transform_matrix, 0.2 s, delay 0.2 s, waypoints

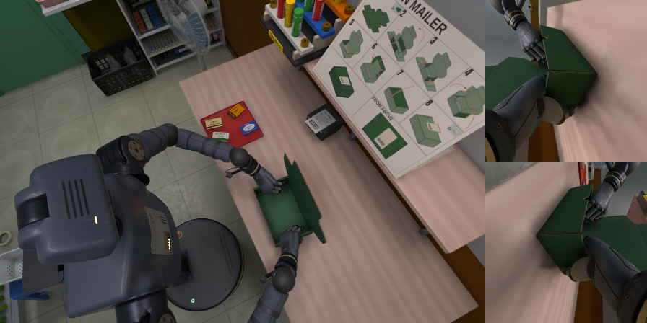R 522 -111 882, 66 2 -75, 0 100 3, 5, tips 10 43 123, 21 64 124, 4 63 125, -12 65 122, -27 68 109. L 521 116 879, 66 -2 -75, 0 100 -3, 5, tips 16 -33 124, 21 -53 125, 3 -53 126, -12 -54 122, -28 -53 109. Base. Camera 353 -186 1926, 6 40 -91, 95 -31 -7
right matrix: -0.752 0.004 0.659 0.522 0.026 0.999 0.023 -0.111 -0.659 0.034 -0.752 0.882; gripper: 0.005; thumb: 0.010 0.043 0.123; index: 0.021 0.064 0.124; middle: 0.004 0.063 0.125; ring: -0.012 0.065 0.122; little: -0.027 0.068 0.109
left matrix: -0.753 -0.002 0.658 0.521 -0.022 1.000 -0.021 0.116 -0.657 -0.030 -0.753 0.879; gripper: 0.005; thumb: 0.016 -0.033 0.124; index: 0.021 -0.053 0.125; middle: 0.003 -0.053 0.126; ring: -0.012 -0.054 0.122; little: -0.028 -0.053 0.109
base: 0.000 0.000 0.000

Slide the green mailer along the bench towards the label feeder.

right matrix: -0.755 0.003 0.655 0.520 0.021 1.000 0.020 -0.109 -0.655 0.029 -0.755 0.879; gripper: 0.000; thumb: 0.011 0.056 0.119; index: 0.021 0.065 0.124; middle: 0.004 0.055 0.123; ring: -0.012 0.062 0.121; little: -0.028 0.067 0.109
left matrix: -0.753 0.002 0.658 0.519 -0.024 0.999 -0.030 0.115 -0.658 -0.039 -0.752 0.878; gripper: 0.000; thumb: 0.017 -0.053 0.118; index: 0.020 -0.047 0.122; middle: 0.004 -0.050 0.124; ring: -0.012 -0.052 0.120; little: -0.027 -0.052 0.109
base: 0.001 0.000 -0.001
